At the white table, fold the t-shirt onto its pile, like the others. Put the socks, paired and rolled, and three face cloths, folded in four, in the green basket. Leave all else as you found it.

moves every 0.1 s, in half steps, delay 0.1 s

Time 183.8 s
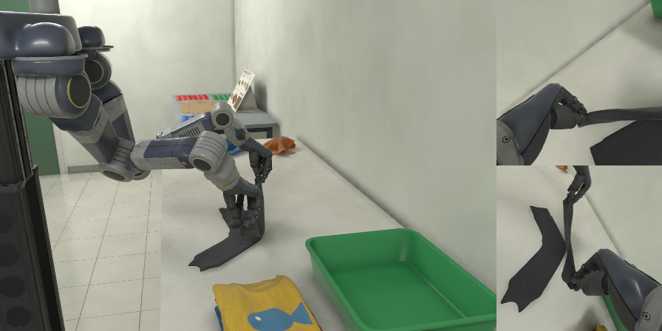C518 R490617490500600500562500579000t512549622i521545624m502554628r487546622l472549610e414581507 L505617569500600500404500471000t515457625i522447626m505448626r487453622l473451609e410601564

R461542506 L460540508
R462540507 L462540507
R463538505 L463538505
R466538505e463492502 L467536503
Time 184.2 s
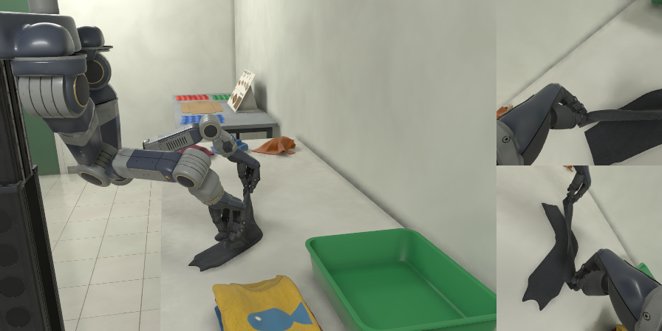C518 R481627492500600500562500579000t512549622i521545624m502554628r487546622l472549610e402583505 L496627571500600500404500471000t515457625i522447626m505448626r487453622l473451609e398604561

R472534503e472492503 L472534503
R483520501 L485520502
hold
hold
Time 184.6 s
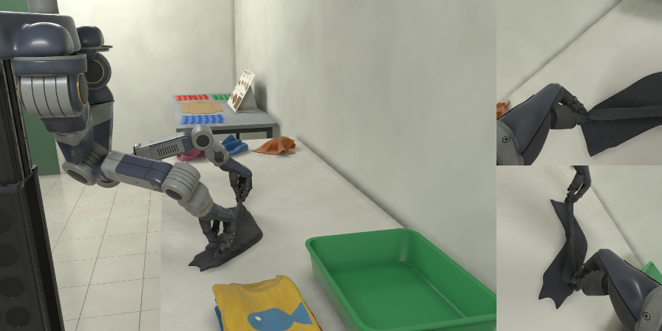C518 R475634492500600500562500579000t512549622i521545624m502554628r487546622l472549610e396582506 L491634572500600500404500471000t515457625i522447626m505448626r487453622l473451609e391604559

L498498499
hold
hold
hold
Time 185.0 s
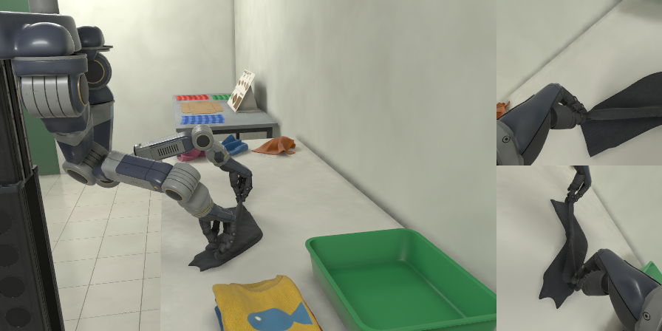C518 R475634492500600500562500579000t512549622i521545624m502554628r487546622l472549610e396582506 L491633572500600500404500471000t515457625i522447626m505448626r487453622l473451609e391604559

hold
R497500501 L498500499
R492508502 L491508499
R485516502 L483516501
R482518503501500498500 L482518503
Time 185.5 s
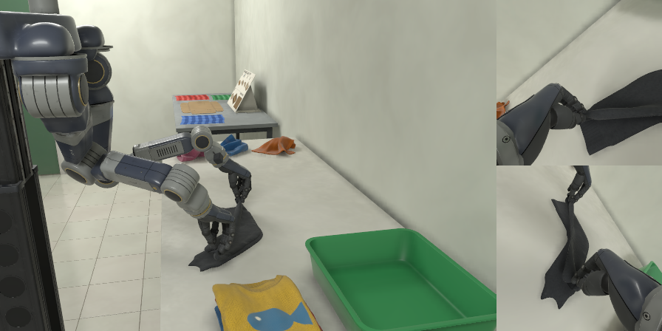C518 R474635493500600500562500579000t512549622i521545624m502554628r487546622l472549610e395582506 L490635572500600500404500471000t515457625i522447626m505448626r487453622l473451609e390604558

R481518504 L480518502
R483516501 L483516501502500501500
R486512500 L487512501
R488510500 L490510501
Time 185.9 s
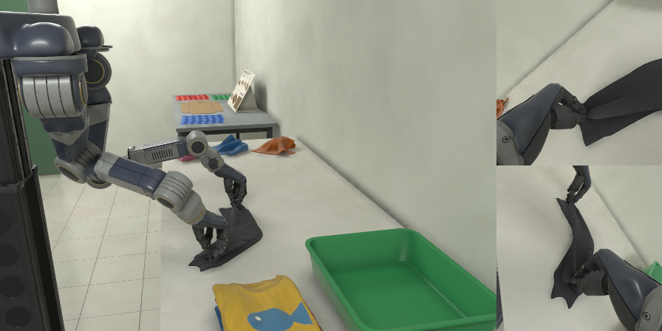C518 R471638494500600500561499579000t512549622i521545624m502554628r487546622l472549610e391581506 L486639572500600500404500471000t515457625i522447626m505448626r487453622l473451609e385604557

R488510500 L487510501
hold
hold
R498500499
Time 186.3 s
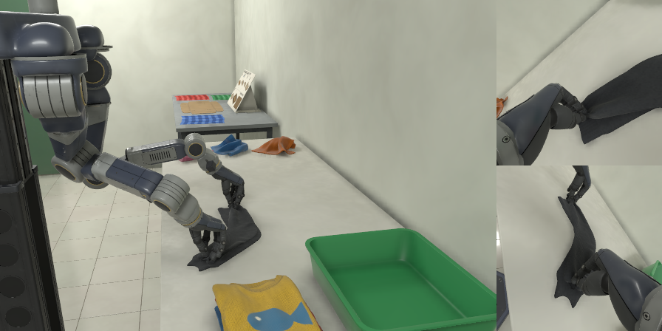C518 R469640494500600500562500579000t512549622i521545624m502554628r487546622l472549610e389580506 L484641573499600500404500471000t515457625i522447626m505448626r487453622l473451609e383604556

hold
hold
hold
L498500499
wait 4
R498500499
hold
L500500500
R498502499
hold
hold
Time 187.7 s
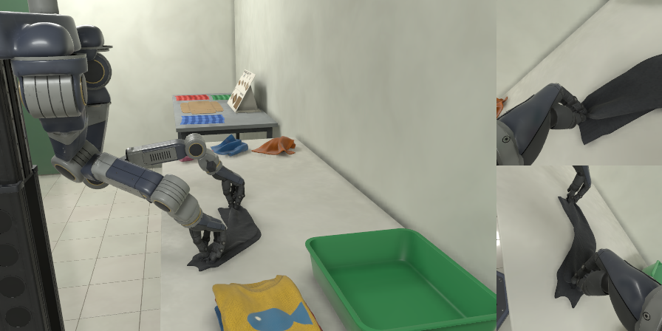C518 R469641494500600500562500579000t512549622i521545624m502554628r487546622l472549610e389580506 L484641573499600500404499471000t515457625i522447626m505448626r487453622l473451609e384604556

hold
Rt508532479i497481489m504482490r500501500 Lt506458476i496524488m500514493r500499500l499499500
R496500495t506517490i499493496m503492494r500508501l499505500 L497498498t503477488i498509495m499502496r499491501l497492502
R494500494t503491500i501514502m502508498r500513501l498518501 Lt501509499i499487500m500487500r499480501l497480502
R494500494t503476503i501521502m502514499r499520500l499519500 L497500498t501526500i499478500m501477500r499474500l500473500
R494498494t502473503i499521501m501514498r500516500l501513500 L497500498t501533500i498480499m501479499r500481500
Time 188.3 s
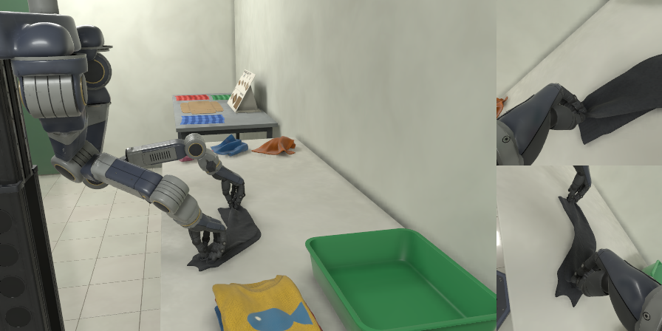C518 R468641493500600500561500579000t513549621i523548624m503557627r487554623l471556610e389580506 L484641573499600500404499471000t514456624i522444626m504444625r486444623l470442611e383604556

R495498492t502476503i497518500m501511498r501509499l501506499 L497498498t500524500i499483499m500484499r502490499l502489499
R495500492t500492501i497512499m501506498r501503499l502504499 L497498498t500509499i500492499m500493499r501493499l502494499
R494500494t500500501i498508499m501501500 Lt500501500i500497500m500497500
R494500494t500504500 L497498498
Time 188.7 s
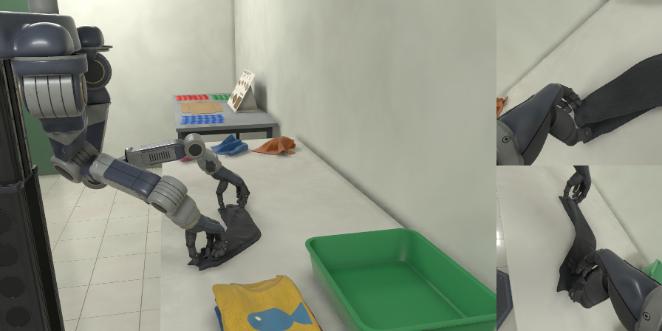C518 R468641492500600500562500579036t515521625i520572625m504572624r488569622l472570609e389580506 L484641573499600500404499471051t515487624i521421625m504421625r487424622l472421610e383604556

R494500494i500501500m500497500 Ll500499500
R494502494i500500501m500496500
Ri500498501m500496500 L496500500
Ri500498501m500496500
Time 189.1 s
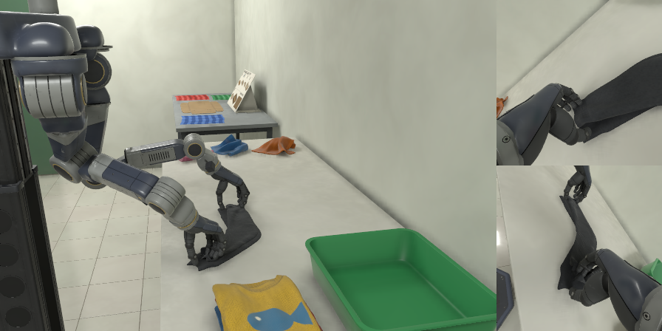C518 R467641491500600500562500579033t515524625i520574624m504571625r488569621l473572609e388580505 L484641573499600500404500471050t515486624i521421625m504421625r487421621l473418609e383604556

R498502499i500497501
hold
R498502499i501498500 L499500497
R499502497i501498500 L499502497
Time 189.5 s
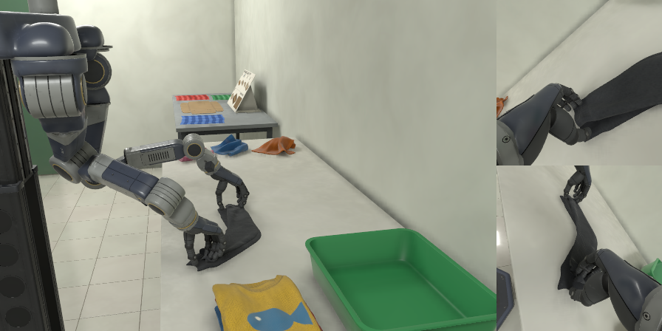C518 R467641491500600500561499579030t515525625i520571626m504568625r488569621l473572609e388580505 L483641573499600500404500471050t515486624i521421625m504421625r487421621l473418609e382604555

hold
hold
hold
R498480499e508486517 L498476499t500495500i500505500m500504500r500505500l500504500
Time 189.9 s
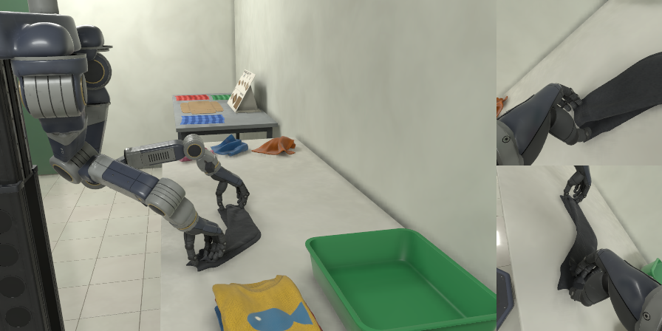C518 R467642491500600500561499579029t515525625i521569626m504568625r488569621l473572609e389580505 L483641573499600500404500471050t515486624i521421625m504421625r487421621l473418609e382604555

R498460499e517474530 L498458499
R498458499499502502500i500499499m500501500e512478522 L498460499500506500500t500495500i500505500m500504500r500505500l500504500
R499464494498502503500e507490512 L498470496500514500500t500496500i500504500m500504500r500503500l500504500
R498464489496502502500i500501500 L499472494502518501500t500496500i500502500m500500501r500505500l500506500
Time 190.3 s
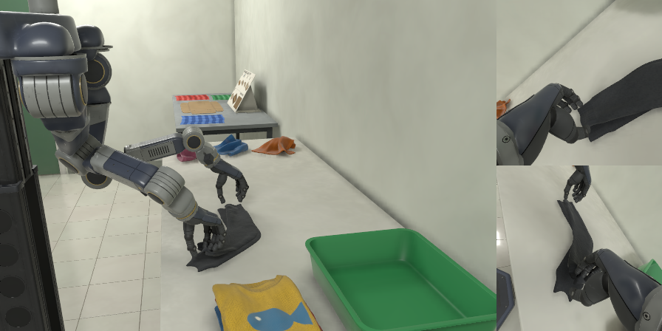C518 R467634491500600500562500578028t515525625i521568625m504568625r488569621l473572609e391576509 L483634573500600500403500474040t515481624i521426625m504425625r487426621l473423609e384604556

R497462482496504502500 L498472492502520501500t501484497i500508499m500504500r500501500l500502500
R497462475498504503500i500501500 L496472488502522501500t500497500i500502500m500501500
R497462467497504505500 L495472485502524501500t499503500i500499500m500502500
R497464460495504504500 L497470479502524501500
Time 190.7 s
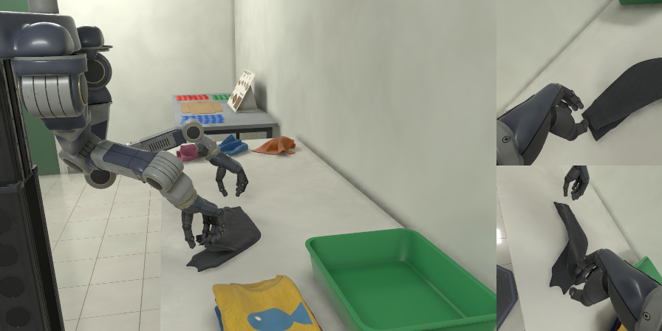C518 R466627487498600497564504577029t515525625i521569625m504569625r488569621l473572609e393576510 L483629571499600502401499488026t516471623i521432625m504428625r487428621l473426609e386604557

R497468453495504504500 L496470476502526501500
R496472447497504505500 L495472471502528501500
R496474443495504504500 L494474468502528501500
R497476441495504504500 L492476464502530501500
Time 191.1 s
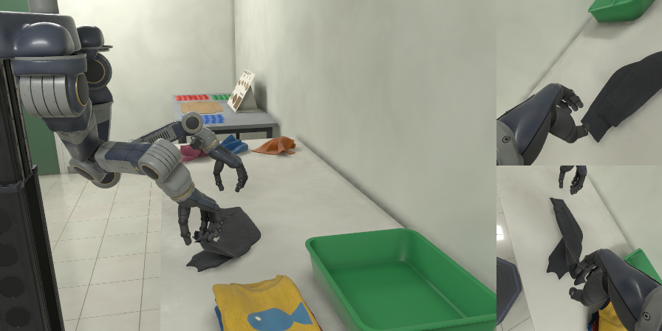C518 R466619476494600494566509574029t515525625i521569625m504569625r488569621l473572609e399581507 L482622565499600504401498511035t515478624i521428625m504428625r487427621l473426609e389604558

R497478441494504506500e553528472 L491478461502530501500
R496482438494504506500 L494480458501532503500
R496484438497504505500 L492482457501532503500
R497488441497504505500e550520466 L491484459502530501500
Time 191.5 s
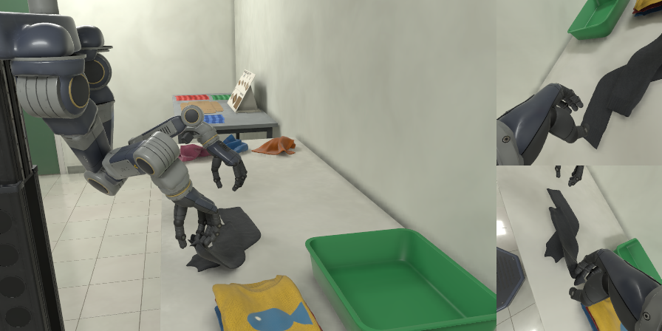C518 R465614462490599490568515572029t515525625i521569625m504569625r488569621l473572609e410587501 L481618557498600505406497534035t515478624i521428625m504428625r487427621l473426609e392604559

R498490447495504504500e575480505 L491486459502530501500
R498490447495504504500e607442533 L492488457502532501500
R498490447495504504500e612436521 L491492454501534503500
R499494445495504504500e594452498 L491492451501536503500
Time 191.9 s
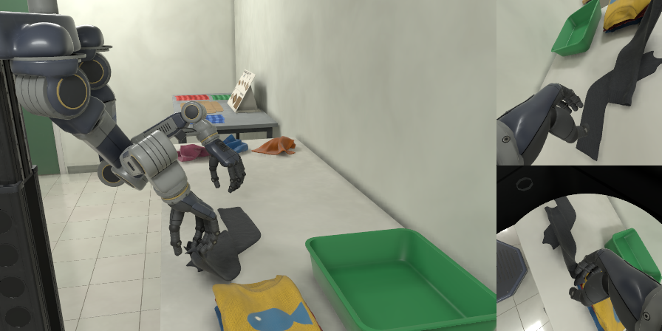C518 R465612450486598487570519569029t515525625i521569625m504569625r488569621l473572609e428583500 L479615547499600507417495556035t515478624i521428625m504428625r487427621l473426609e395604560

R498496447495504504500e573468482 L490492449502536501500
R497496448495504504500e557482474 L490494449502536501500
R498498454495504504500e543488473 L487496449502536501500
R500500462496504502500e537486479 L487498449502536501500
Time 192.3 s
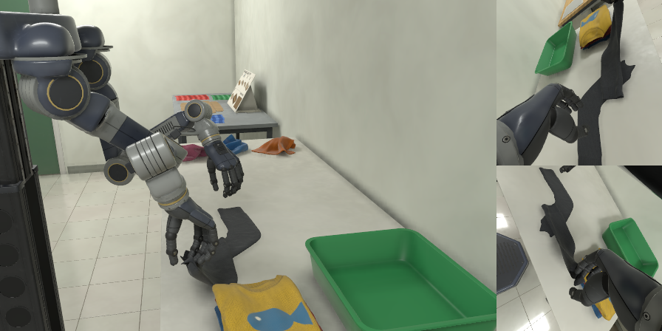C518 R465611438482597485571523566029t515525625i521569625m504569625r488569621l473572609e445576497 L477614536500600509436493577035t515478624i521428625m504428625r487427621l473426609e400603561

R500500467496502502500e537482483 L487500449501536503500
R500500478e525486490 L489502450502536501500
Re508494498 L488504452502536501500
L488504452502536501500
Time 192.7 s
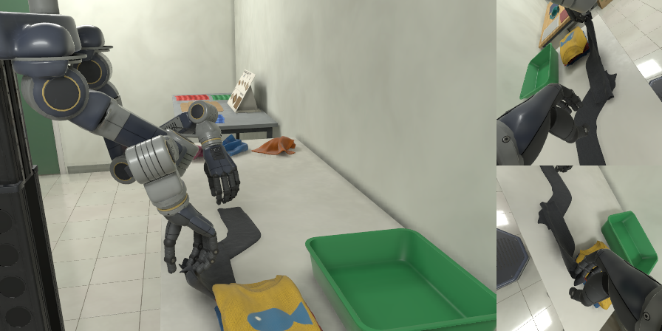C518 R465611432481597483572526565029t515525625i521569625m504569625r488569621l473572609e453572493 L475614525501599510460491591035t515478624i521428625m504428625r487427621l473426609e405602562

L488506452502534501500
L487506454501534503500
L487508454501534503500
L487510456502534501500
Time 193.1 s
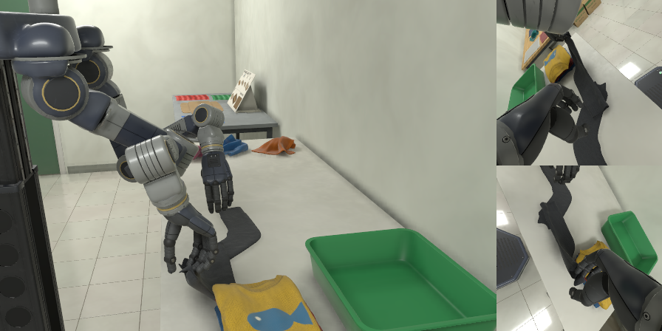C518 R465611432481597483572526565029t515525625i521569625m504569625r488569621l473572609e453572493 L473615514503599511487489599035t515478624i521428625m504428625r487427621l473425609e411601561

L487512456502534501500
L486512458500532500500
L487512461500530500500
L489514462502530501500
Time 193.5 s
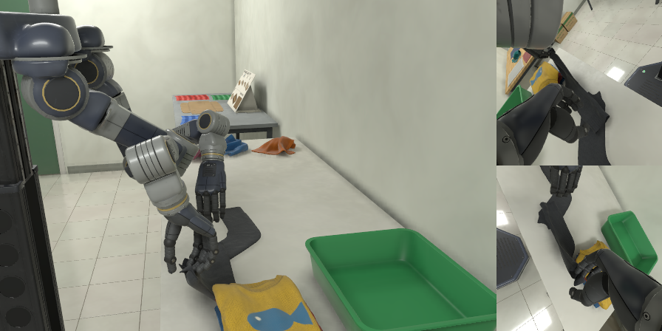C518 R465611432481597483572526565029t515525625i521569625m504569625r488569621l473572609e453572493 L470618505505599511512488599035t515478624i521428625m504428625r487427621l473425609e416599560

L488516464502530501500
L488516466502528501500
L487516468502526501500
L488516471500524500500
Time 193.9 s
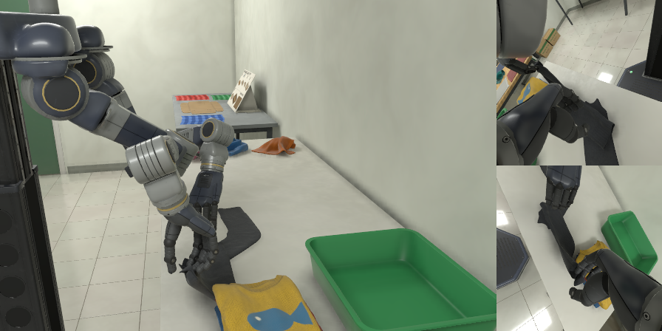C518 R465611432481597483572526565029t515525625i521569625m504569625r488569621l473572609e453572493 L468622497506599512534487593035t515478624i521428625m504428625r487427621l473425609e421596558

L487518475499524502500
L488518478499522502500
L491516480502520501500
L491516480502520501500
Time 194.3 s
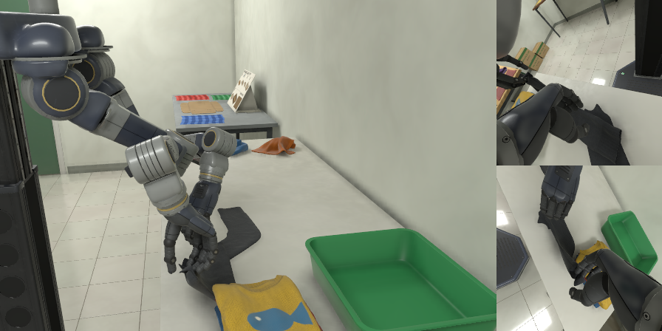C518 R465611432481597483572526565029t515525625i521569625m504569625r488569621l473572609e453572493 L466626491507599511550487585035t515478624i521428625m504428625r487427621l473425609e425595555

L491514485500518500500
L492510490500510500500
hold
R497498501
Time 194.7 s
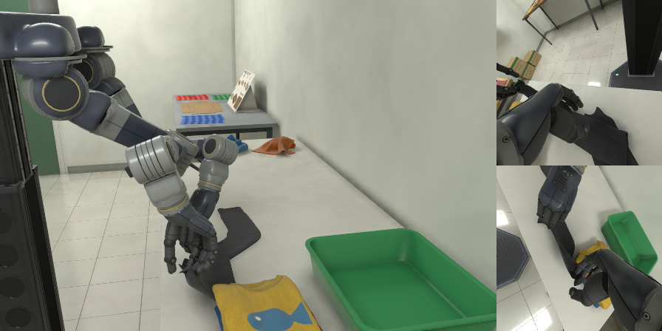C518 R465612432481597483572526565029t515525625i521569625m504569625r488569621l473572609e453572493 L465629488508599511559487579035t515478624i521428625m504428625r487427621l473425609e427593553

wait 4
R496500502 L498500503
hold
hold
R499498502
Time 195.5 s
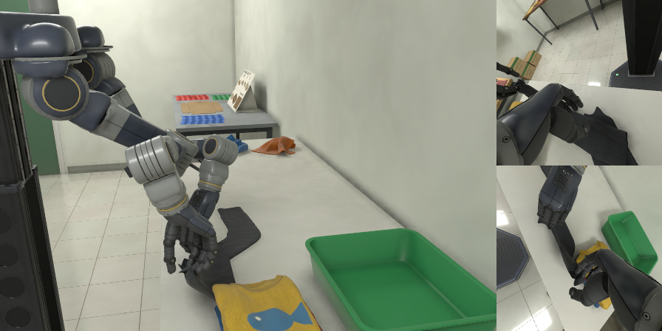C518 R465612432481597483572526565029t515525625i521569625m504569625r488569621l473572609e453572493 L465629488508599511559487580035t515478624i521428625m504428625r487427621l473425609e427593553

hold
Rt500506500i500496501m500495500r500495500l500495500 L498494503
L498480515498494499500
Rt500505500i500495500m500495500r500495500l500495500 L496468528498488499500
Rt500505500i500493500m500494500r500495500l500495500 L496466540498484499500
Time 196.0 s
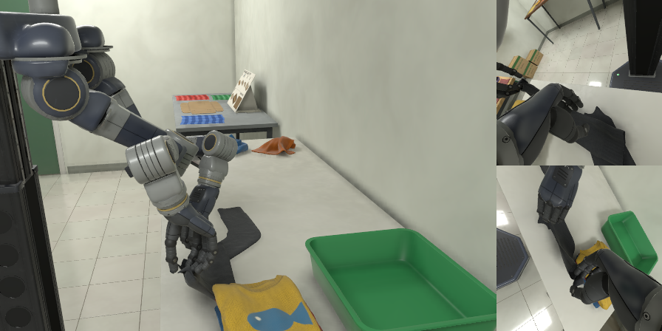C518 R465612432481597483572526565020t516530625i521566626m504565626r488565621l473567609e453572493 L465626490508599510556487582035t515478624i521428625m504428625r487427621l473425609e426594554

Rt499505500i500493500m500494500r500495500l500495500 L498468551498482499500
Rt499505500i500494500m500494500r500495500l500495500 L497470560499480502500
Rt500505500i500493500m500494500r500495500l500495500 L499474565499480502500
Rt500505500i500493500m500494500r500495500l500495500 L500478571498478499500
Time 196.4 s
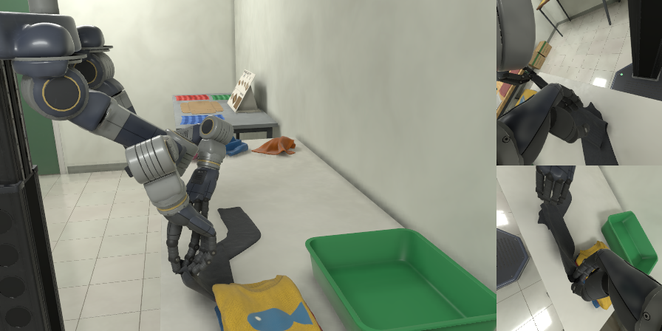C518 R465611432481597483572526565008t515535625i521558626m504558626r488559621l473561609e453572493 L464619502506599510544488589035t515478624i521428625m504428625r487427621l473425609e421596559

Rt500505499i500493499m500494499r500495500l500495500 L498480577498476499500
Rt500506499i500492498m500494499r500495500l500495500 L498480582498476499500
Rt500505500m500494499r500495500l500495500 L498484584499474502500
Rt500505500m500494499r500495500l500495500 L499486587499474502500
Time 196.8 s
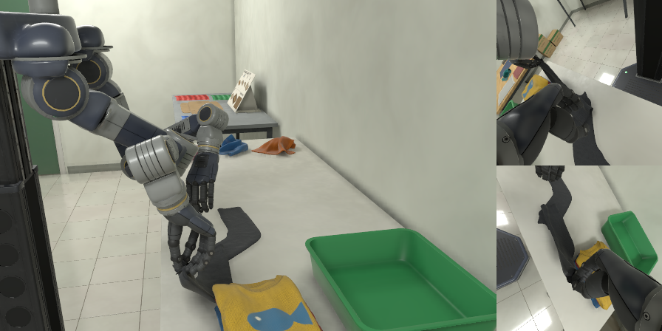C518 R465611432481597483572526565000t515539625i522550625m504552626r488552622l472555609e453572493 L465615520505599509527490596035t515478624i521428625m504428625r487427621l473425609e413600563

Rt500507499r500495500l500495500 L499488592498474499500
Ri499499500m500497499 L499490594498472499500
Rt501511496i499495498m501495497 L499494594497472501500e478502527
Rt502518493i498491496m501493496 L498496596497472501500e480498539
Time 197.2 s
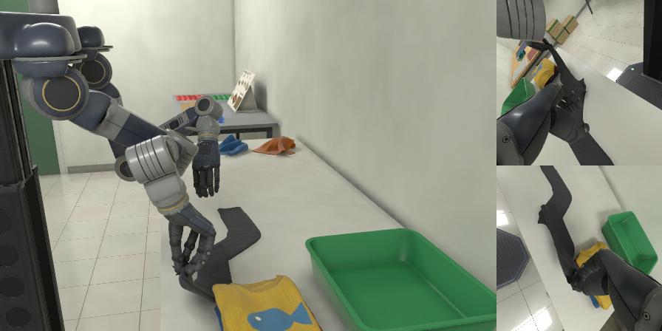C518 R465611432481597483572526565000t515540626i521550626m503551627r488547622l472549609e453572493 L465613540503600508506492600035t515478624i521428625m504428625r487427621l473425609e406601566

R498498503t502521492i499490496m501492496 L499496599498472499500e481498538
R496492510501500498500e502486511 L497498598500472500500e484496533
R496486517502498497500e508474517 L498500596499470502500e486496529
R498482522502498497500e509464523 L498502596497470501500e489496524
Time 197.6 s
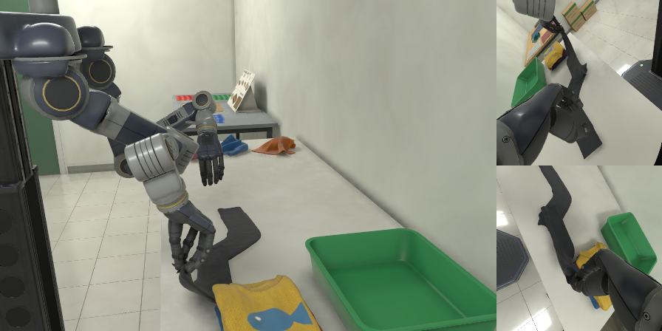C518 R465610434482597483572525565000t514540625i522547625m503551627r488547622l472549609e453571494 L465612562502600506484494598035t515478624i521428625m504428625r487427621l473425609e402601573

R500478526502498497500e510456525 L498504596498472499500e492496521
R499476528505498496500e511450528 L498504593498472499500
R498476529505498496500e509448527 L497506591498472499500
R497476531505496496500e505446529 L496508588500474500500
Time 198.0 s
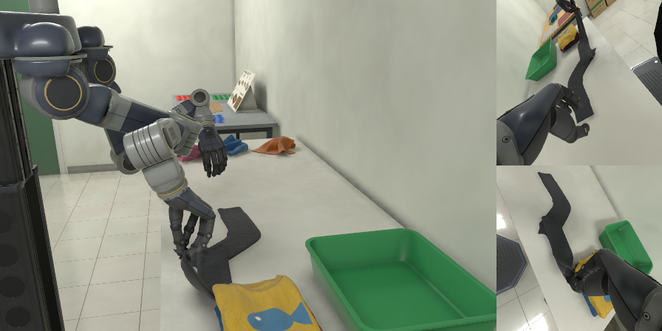C518 R465606440485598486572521567000t514541625i522547625m503551627r488547622l472549609e455562499 L465614583501600504462497592035t515478624i521428625m504428625r487427621l473425609e400600578

R498476529505496496500e503446528 L494510584499476502500
R499478528505498496500e501444524 L494510579498476499500
R498480525505498496500e500446522 L497512576498476499500
R499482521503498495500e497454519 L495512571500478500500
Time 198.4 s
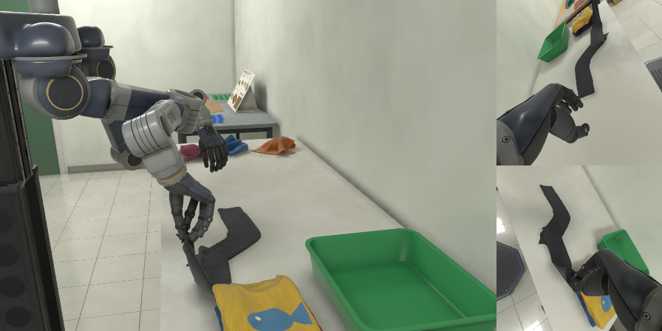C518 R465601447488599489571516569000t514541625i522547625m503551627r488547622l472549609e456550505 L464616602500600502445499583035t515478624i521428625m504428625r487427621l473425609e399599583

R498486515e493470515 L494512565500480500500
R498494506e495486508 L495512561498480499500
L496512554498482499500
L495510549500484500500
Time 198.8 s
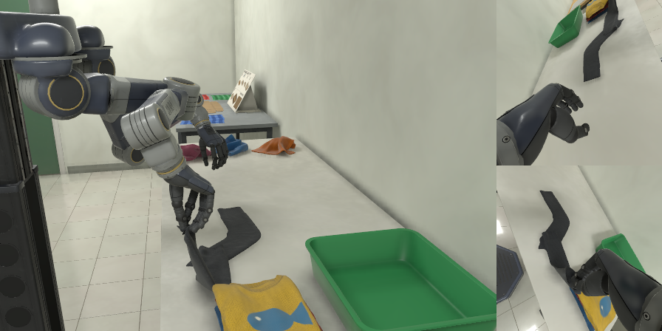C518 R465598450490599489570514570000t514541625i522547624m503551627r488547622l472549609e455543508 L463619617500600500432500574035t515478624i521428625m504428625r487427621l473425609e400597588

L495508537500488500500
L497504519
hold
hold
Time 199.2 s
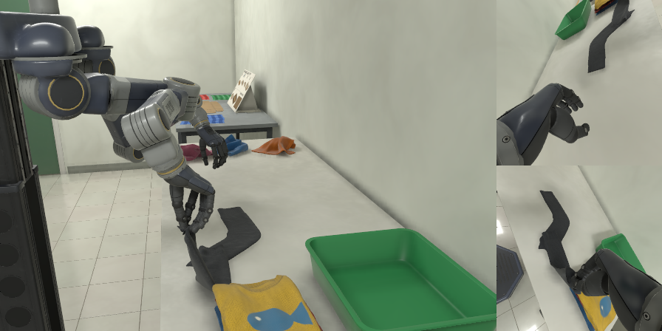C518 R465599450490599489570515570000t514541625i522547624m503551627r488547622l472549609e455543508 L463621624500600500427500569035t515478624i521428625m504428625r487427621l473425609e400595591

hold
hold
hold
R499500497 L499498494
hold
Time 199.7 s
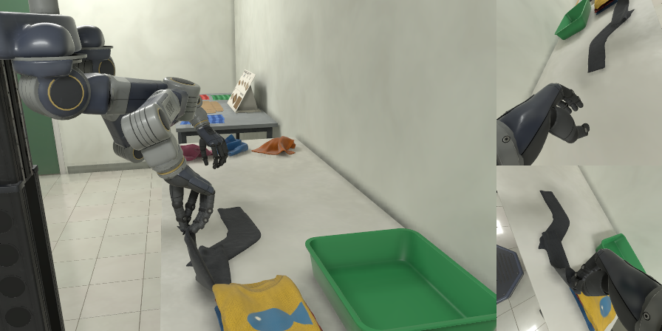C518 R465599450490599489570514570000t514541625i522547624m503551627r488547622l472549609e455543508 L463621624500600500428500569035t515478624i521428625m504428625r487427621l473425609e400595591

R499500494
L499498497
hold
R501494503501498498500
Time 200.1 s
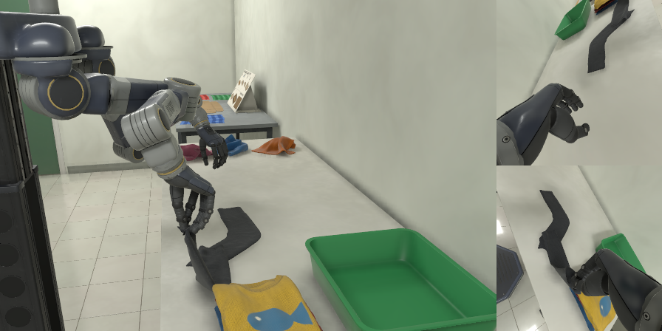C518 R465599450490599489570514570000t514541625i522547624m503551627r488547622l472549609e456543508 L463621623500600500428500569035t515478624i521428625m504428625r487427621l473425609e400595590

R508472524506496494500e496442514
R516450546510494492500e488386523 Le500500500
R517440556513492491500e474364522
R518436557511492490500e455372519
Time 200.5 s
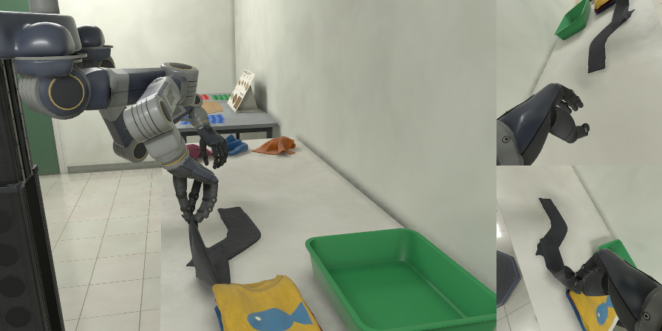C518 R468593456494600493569509572000t514541625i522547625m503551627r488547622l472549609e454530510 L463621623500600500428500569035t515478624i521428625m504428625r487427621l473425609e400595590

R521436553511492490500e447424523
R521438553513492491500e449494532
R519440555513490491500e452520534
R519440555511490490500e455528530 L499498497
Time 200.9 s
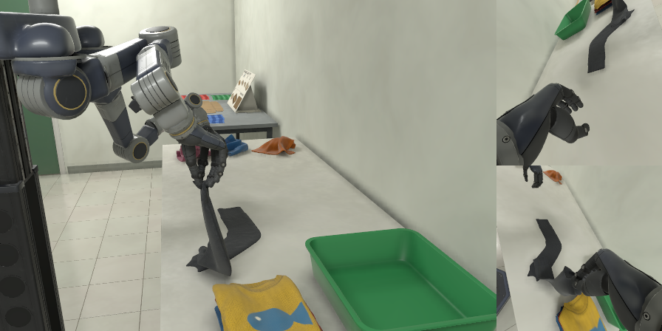C518 R473579469501600502565498576000t514541625i522547625m503551627r488547622l472549609e444514516 L463621623500600500428500569035t515478624i521428625m504428625r487427621l473425609e400595590

R518442554510494492500e456526524
R515444550509494494500e461520520
R514444549509494494500e467518515
R512444548509494494500e468510513
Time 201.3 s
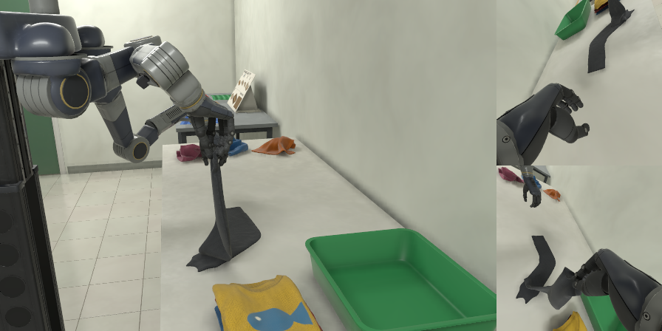C518 R477567480506599508560490579000t514541625i522547625m503551627r488547622l472549609e434519522 L463621623500600500428500569035t515478624i521428625m504428625r487427621l473425609e400595590

R512444548509494494500e470502510
R514444549509494494500e477506507
R512454541508496495500e482504505
R506476520
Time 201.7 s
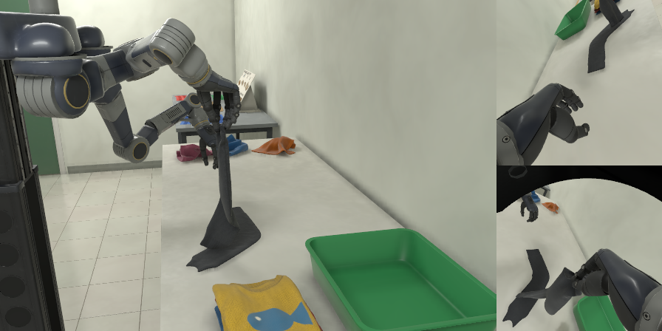C518 R481553493511598515555481582000t514541625i522547625m503551627r488547622l472549609e427521525 L463621623500600500428500569035t515478624i521428625m504428625r487427621l473425609e400595590

hold
R498498496
hold
hold
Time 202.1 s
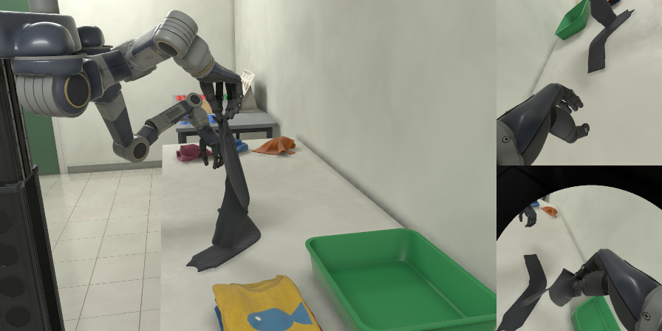C518 R482550496511598517554480582000t514541625i522547625m503551627r488547622l472549609e426521525 L463621623500600500428500569035t515478624i521428625m504428625r487427621l473425609e400595590

hold
hold
hold
hold
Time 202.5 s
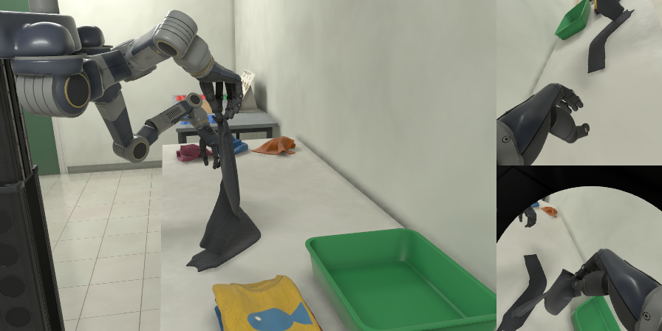C518 R482550496511598517554480581000t514541625i522547625m503551627r488547622l472549609e426521525 L463621623500600500428500569035t515478624i521428625m504428625r487427621l473425609e400595590

hold
hold
hold
hold
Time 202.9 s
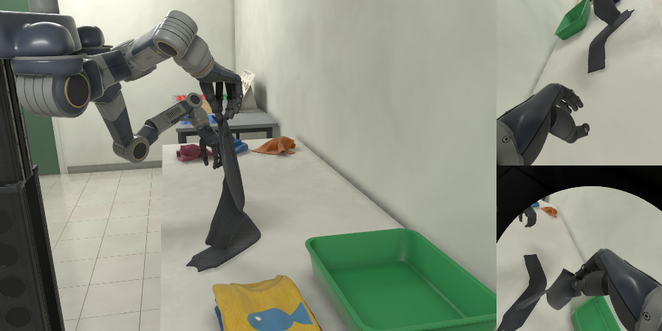C518 R482550496511598517554480581000t514541625i522547625m503551627r488547622l472549609e426521525 L463621623500600500428500569035t515478624i521428625m504428625r487427621l473425609e400595590

hold
hold
hold
hold
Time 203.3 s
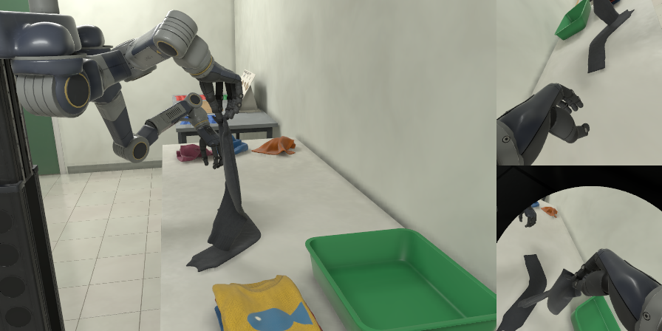C518 R482550496511598517554480581000t514541625i522547625m503551627r488547622l472549609e426521525 L463621623500600500428500569035t515478624i521428625m504428625r487427621l473425609e400595590

hold
hold
hold
hold
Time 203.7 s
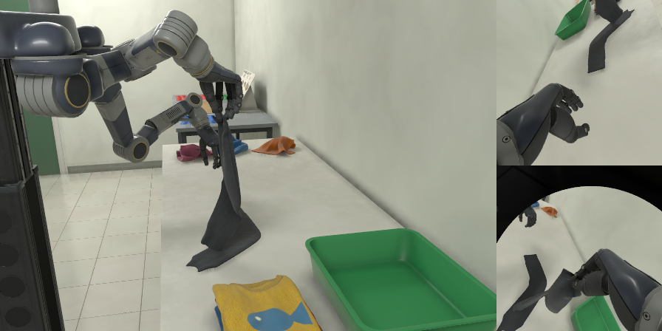C518 R482550496511598517554480581000t514541625i522547625m503551627r488547622l472549609e426521525 L463621623500600500428500569035t515478624i521428625m504428625r487427621l473425609e400595590

hold
hold
hold
hold
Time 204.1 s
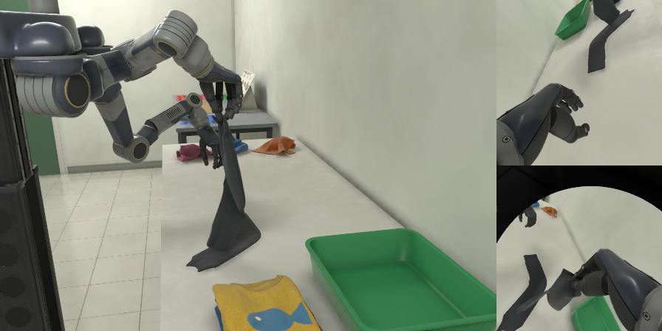C518 R482550496511598517554480581000t514541625i522547625m503551627r488547622l472549609e426521525 L463621623500600500428500569035t515478624i521428625m504428625r487427621l473425609e400595590

hold
hold
hold
hold
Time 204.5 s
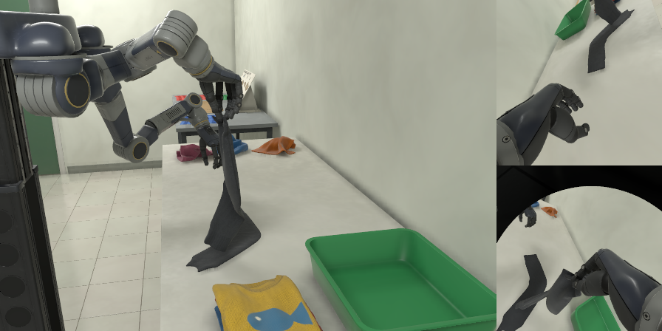C518 R482550496511598517554480581000t514541625i522547625m503551627r488547622l472549609e426521525 L463621623500600500428500569035t515478624i521428625m504428625r487427621l473425609e400595590

hold
hold
hold
hold
